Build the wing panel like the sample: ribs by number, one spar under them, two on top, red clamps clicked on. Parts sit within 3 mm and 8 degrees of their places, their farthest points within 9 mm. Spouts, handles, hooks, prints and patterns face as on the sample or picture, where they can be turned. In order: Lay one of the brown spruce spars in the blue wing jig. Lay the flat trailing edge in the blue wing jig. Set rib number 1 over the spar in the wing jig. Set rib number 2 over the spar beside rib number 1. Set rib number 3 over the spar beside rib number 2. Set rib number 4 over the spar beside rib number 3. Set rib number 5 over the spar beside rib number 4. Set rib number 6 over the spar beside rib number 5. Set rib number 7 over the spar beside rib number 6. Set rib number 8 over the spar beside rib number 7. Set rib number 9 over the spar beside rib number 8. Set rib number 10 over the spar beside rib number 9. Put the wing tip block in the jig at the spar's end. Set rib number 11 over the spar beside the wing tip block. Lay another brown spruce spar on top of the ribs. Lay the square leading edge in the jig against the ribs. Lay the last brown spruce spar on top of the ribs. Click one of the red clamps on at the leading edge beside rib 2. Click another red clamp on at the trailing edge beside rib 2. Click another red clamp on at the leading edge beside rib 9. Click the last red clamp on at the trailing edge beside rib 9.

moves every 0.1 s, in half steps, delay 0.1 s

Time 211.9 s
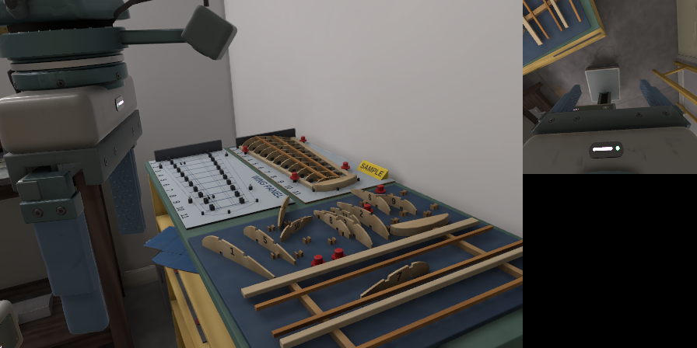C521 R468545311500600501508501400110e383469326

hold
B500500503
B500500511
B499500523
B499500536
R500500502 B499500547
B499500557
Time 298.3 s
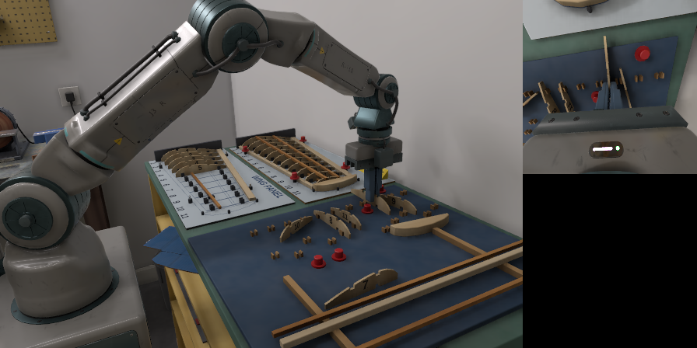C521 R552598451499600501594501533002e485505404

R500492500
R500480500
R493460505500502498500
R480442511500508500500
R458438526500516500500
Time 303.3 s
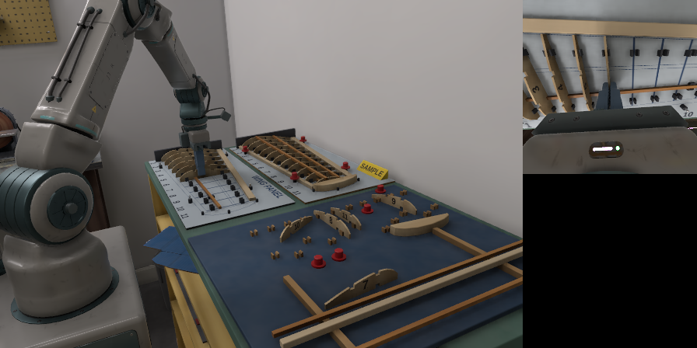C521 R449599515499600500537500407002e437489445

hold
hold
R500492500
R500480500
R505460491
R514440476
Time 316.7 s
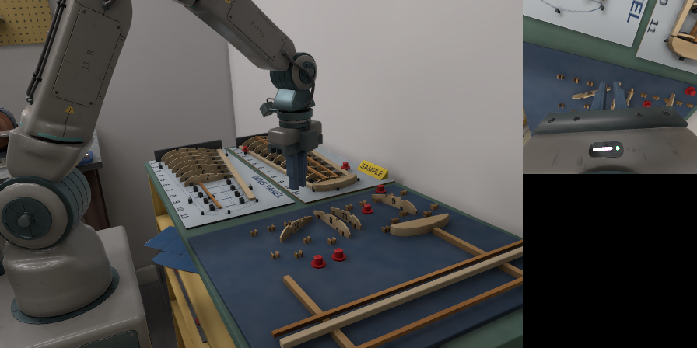C521 R512585442499600501576500565013e453478398

R558514440498536500500
R548516449498530500500
R531520466500520500500
R519518481500510498500
R507512493500504498500
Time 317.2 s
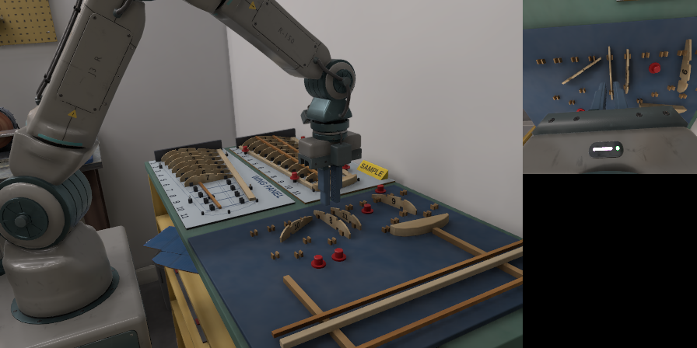C521 R526589428499600501591501541013e460481395

R502506498
hold
hold
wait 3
R498518500
R498534500
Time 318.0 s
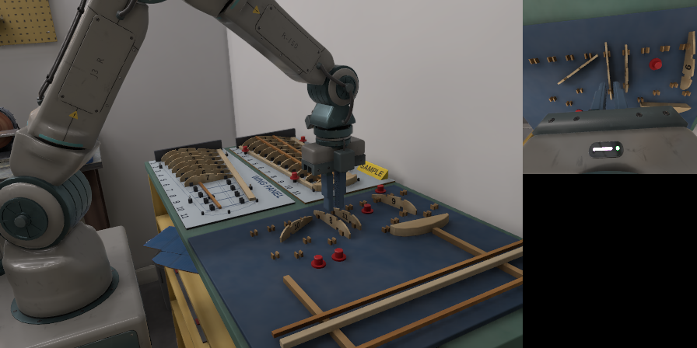C521 R527590427500600501592500539013e461482395

R500538500
R502528500
R500518500
R500510500
R500504500
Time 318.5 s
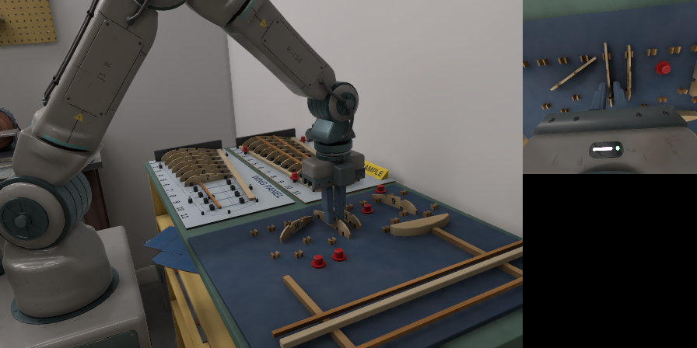C521 R527598427499600501592500539013e465484396

R500502500
hold
hold
R500500500500500500487
hold
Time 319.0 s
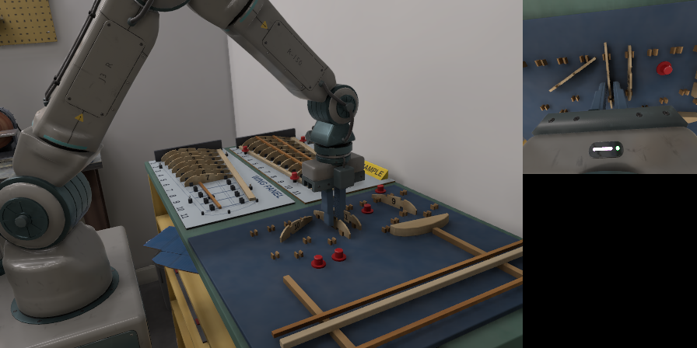C521 R527598427499600501592500539013e465484396

R500496500
R500486500
R498470502
R486450512500508500500
R472434526500518500500
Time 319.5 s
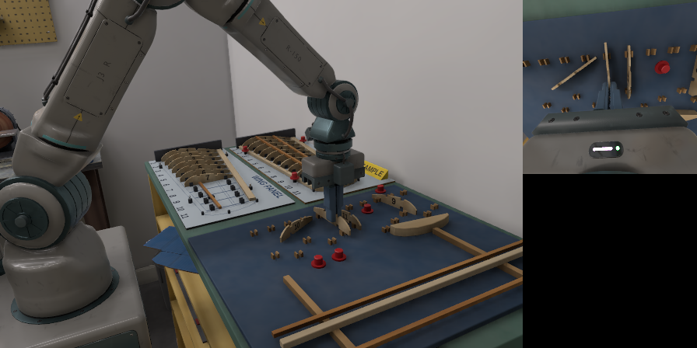C521 R526596427499600501592500539002e463483395

R448442551500534500500
R429462570500546500500
R417484580500554500500
R414492584500556500500
R414498584500556502500
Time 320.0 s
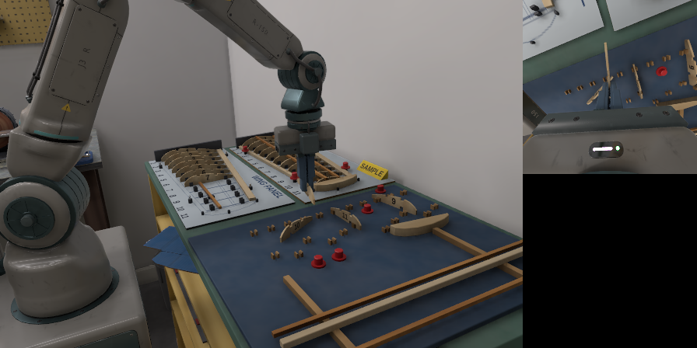C521 R515584438500600501599500514002e450476401

R414498584500558502500
R414500584500558500500
R414500584502558500500
R414500584502556500500
R414500584502556500500
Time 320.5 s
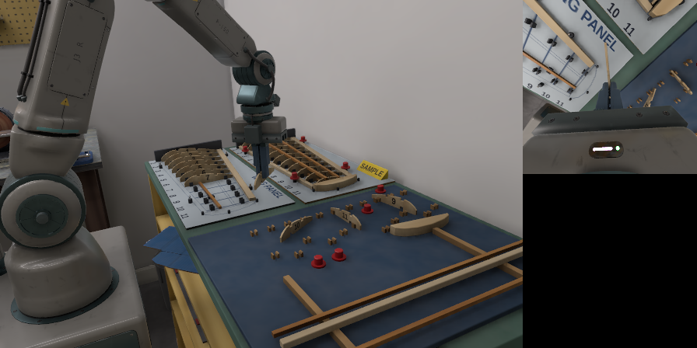C521 R493584459500600500594500465002e441474409

R414500584500558500500
R414504584500558502500
R415510582502558502500
R417518580502554500500
R429534570502548500500
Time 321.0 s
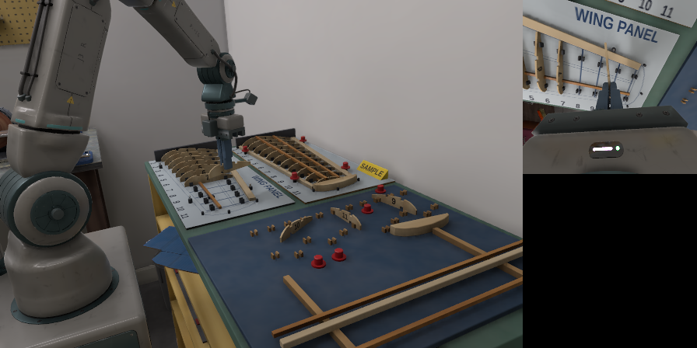C521 R469585483499600500561500421002e435475419

R445548554500538500500
R471546532500522502500
R488532512
R498518500502502500500
R500510498
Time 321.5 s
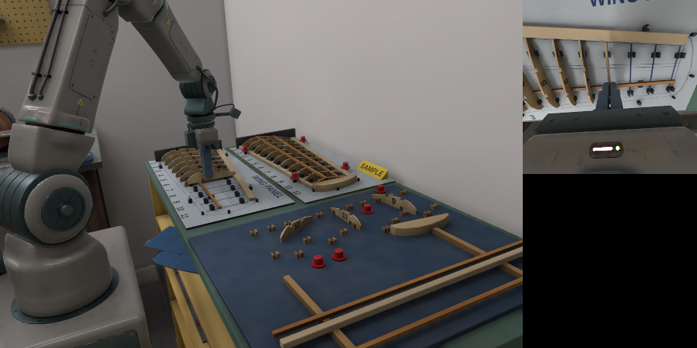C521 R457594494499600499538500407002e435479430

hold
hold
hold
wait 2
R500508500
R500516500
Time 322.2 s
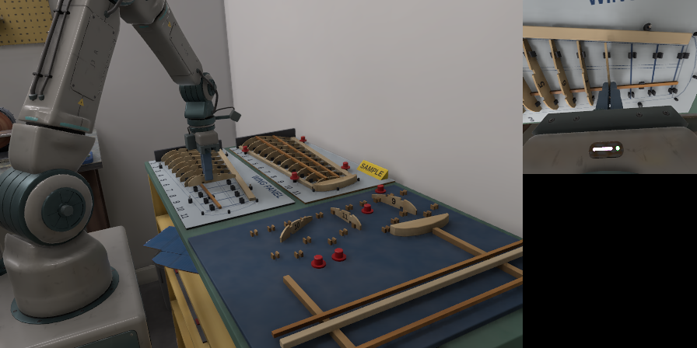C521 R457595494499600500538500407002e435479430

R500518500
R502516500
R500516500
R500516500
R500508500
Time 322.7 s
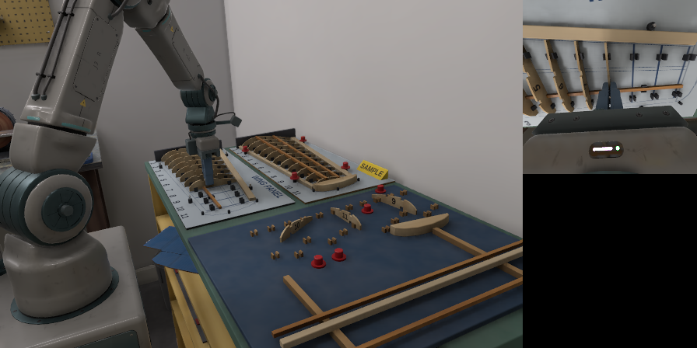C521 R457599494499600500538500407002e436481432

R500502500
hold
R500500500
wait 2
R500500500500500500511
hold
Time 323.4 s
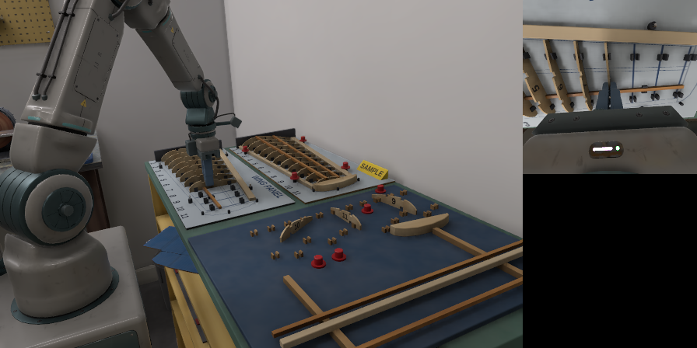C521 R457599494499600500538500407002e436481433

hold
hold
R500494498
R500482498
R507462495500498500500
R520442491500492500500
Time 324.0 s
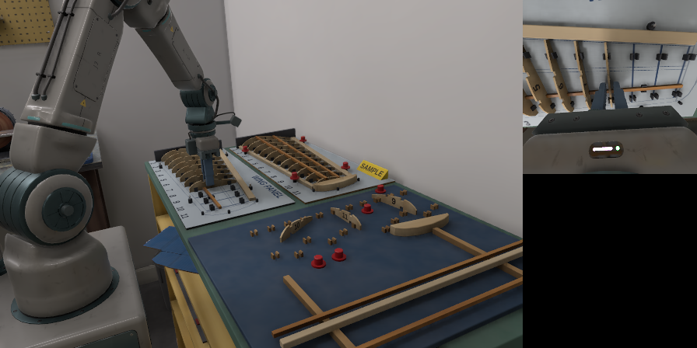C521 R457598494499600500538500407013e436480432

R543440480500480500500
R572452466500466500500
R593470458498458500500
R602482453498454500500
R603492451500452500500
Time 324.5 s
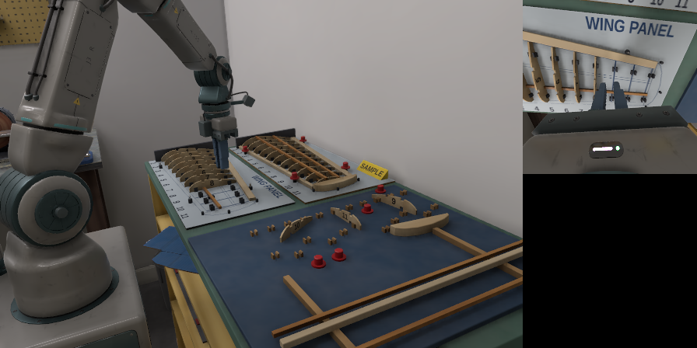C521 R470586488499600500556500417013e438477423

R603498451500450500500
R603500451500450498500
R602502453500450498500
R603500451500452500500
R603500451498452500500
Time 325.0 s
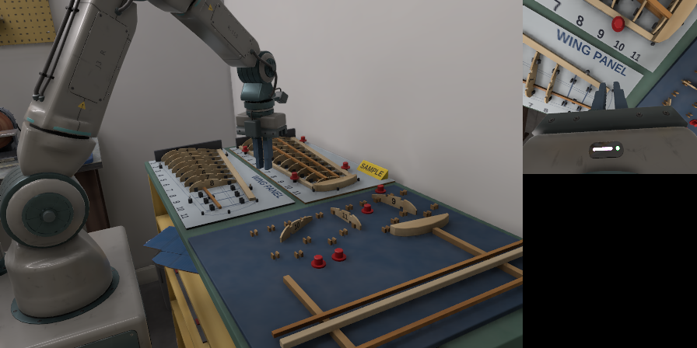C521 R496585476500600500586500448013e449480418

R604500451500452500500
R602500453500450498500
R603500451500450500500
R602500453500450500500
R603500451500452500500
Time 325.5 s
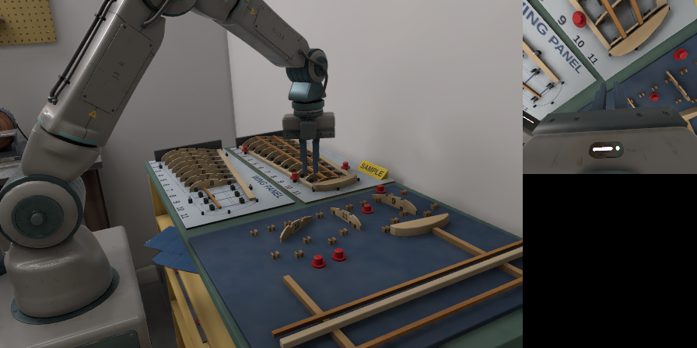C521 R523585464500600500599501489013e463486412

R603500451500452498500
R603502451500452498500
R602506453500452500500
R596510456500454500500
R585516460500460500500
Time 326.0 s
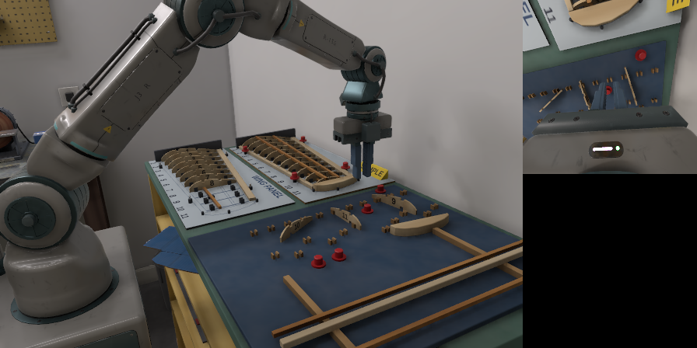C521 R546585453499600501596500527013e479498406

R561520471500470500500
R537520483500482500500
R515516494500492498500
R504508499
hold
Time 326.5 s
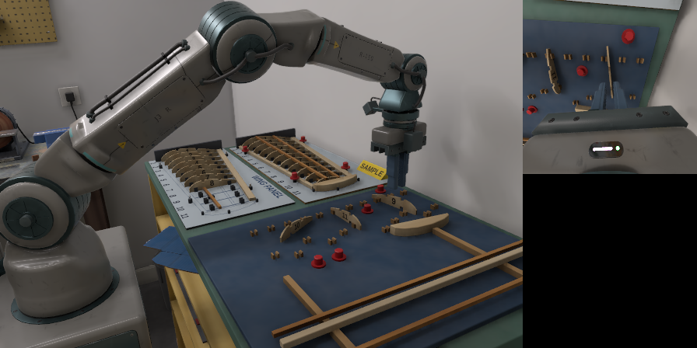C521 R563590446499600501585501552013e488509404

hold
R500500500
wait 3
R500518500
R500536500
R500540500
R500528500
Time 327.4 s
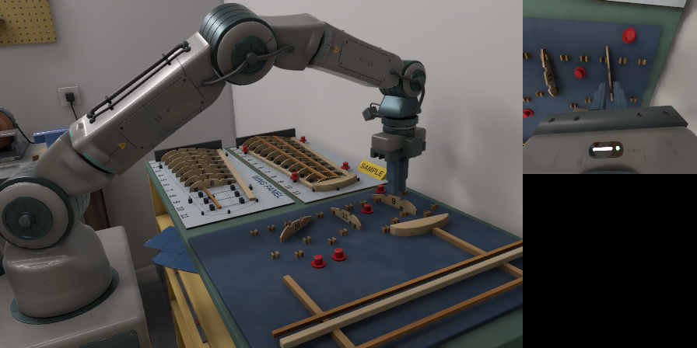C521 R563594446499600501586500552013e489511404

R500516500
R500510498
R502506500
R500502500
hold
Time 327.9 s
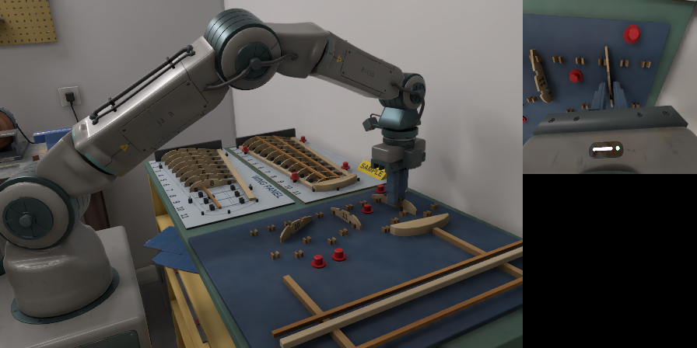C521 R563598445499600501586500552013e490512404

hold
R500500500500498500487
R500500500
R500500500500500500500
hold
R500492500
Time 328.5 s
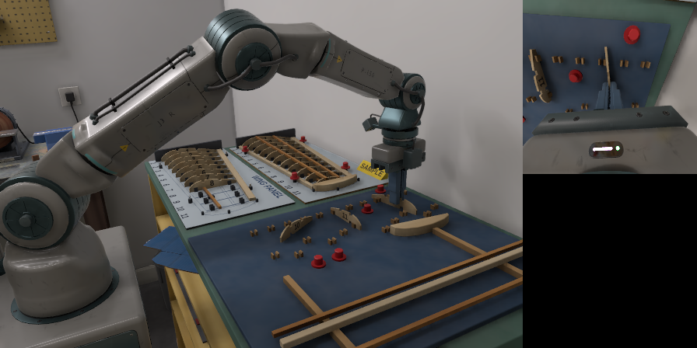C521 R563598446499600501585500552002e490512405

R500480500
R491458503500504500500
R474440508500512500500
R449436519500524500500
R419450530500538500500
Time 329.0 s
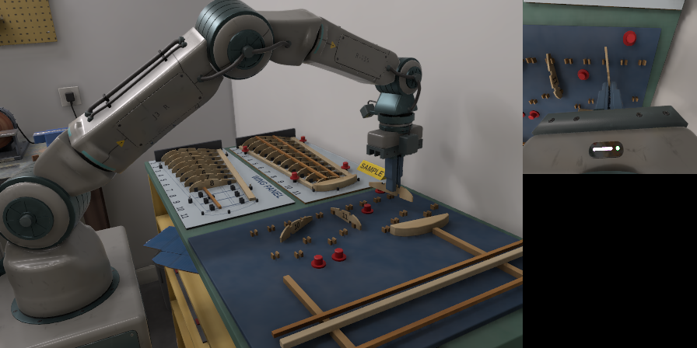C521 R560589447500600501588500547002e487508404

R399472539500548500500
R388486544500554500500
R388494542500556500500
R388498542500556502500
R388500542500554502500
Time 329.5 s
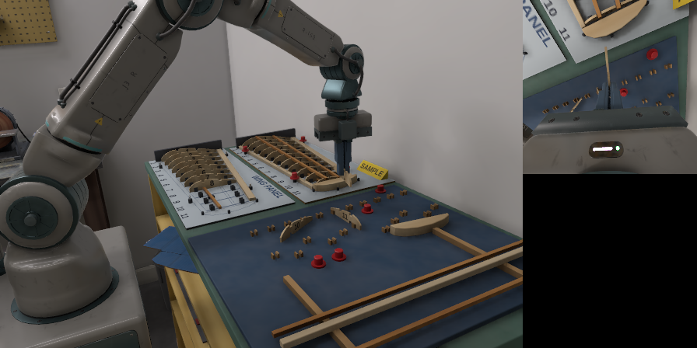C521 R534584456500600501600499505002e470490408

R388500544500554500500
R388500544500556500500
R388500544500556500500
R388500544500556502500
R388500542500554502500
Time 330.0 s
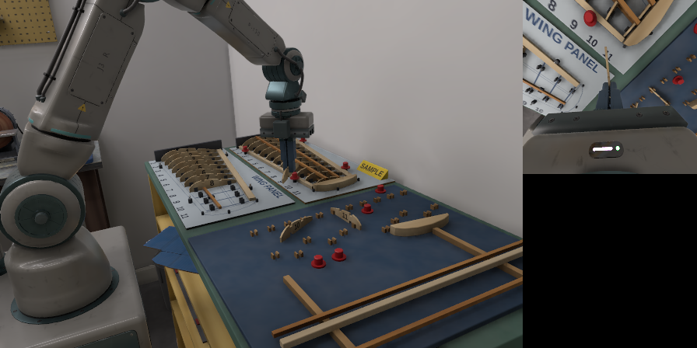C521 R508584466501600500593500462002e453480413

R388500544502554502500
R388502542502554500500
R388504544500556500500
R388512542500556502500
R399526539500550502500
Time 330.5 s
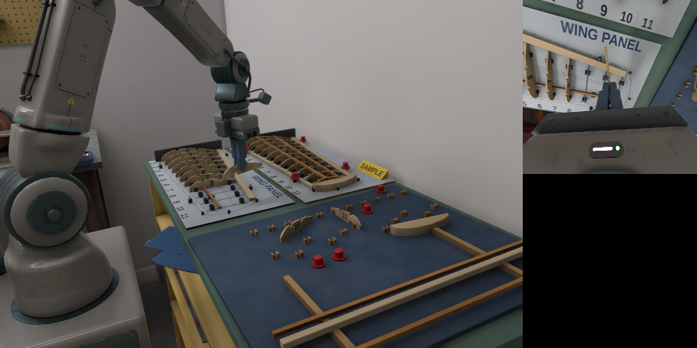C521 R477584478500600500561500421002e439475417

R418542532502542500500
R444548522502528500500
R472540510502514502500
R493526503500504502500
R502514500
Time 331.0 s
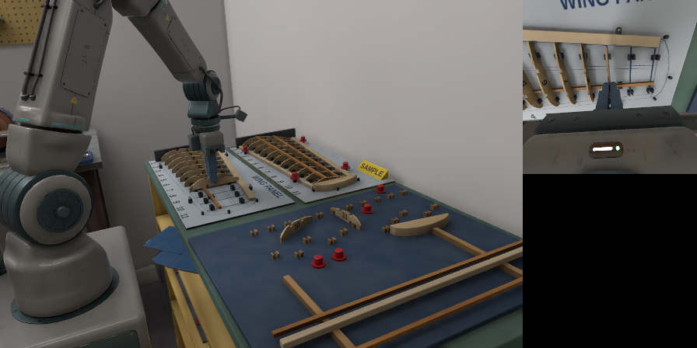C521 R461594484499600500538500407002e434476423

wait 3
R500500500
hold
hold
R500508500500502498500
R500516500498502498500
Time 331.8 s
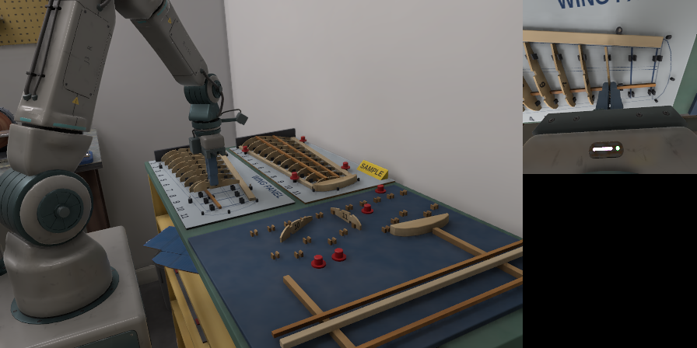C521 R461595484499600500538500407002e435477424

R500518500
R500516500
R500516500
R500516500
R500508500
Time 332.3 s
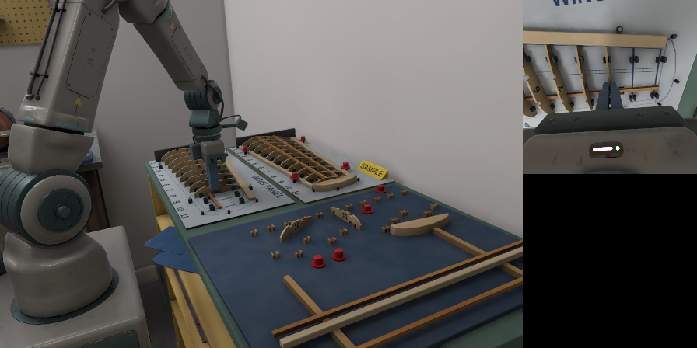C521 R461599484500600499537499407002e436478427

R500502500
hold
hold
R500502500500500500511
hold
hold
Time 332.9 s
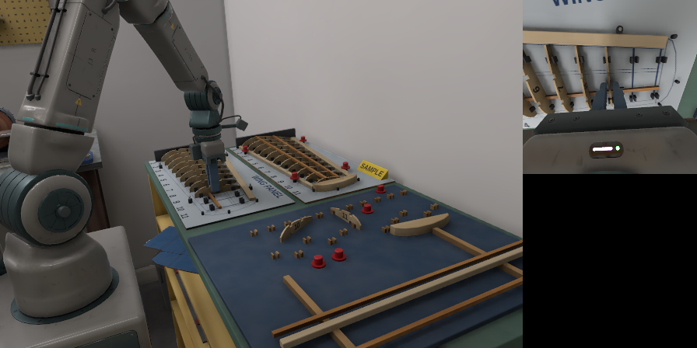C521 R461599484500600499537499407013e436478427

hold
R500496500
R500486500
R500472498
R510450485500496500500
R523436469500492500500
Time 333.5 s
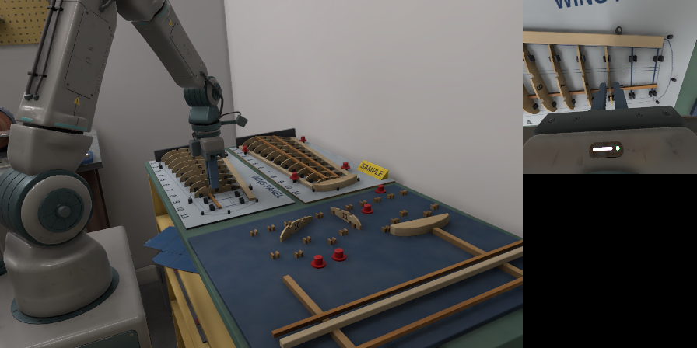C521 R461597484500600499537499407013e436477425

R543444444500486500500
R558462422500482500500
R570480410500478500500
R573490406500478500500
R573496406500476500500
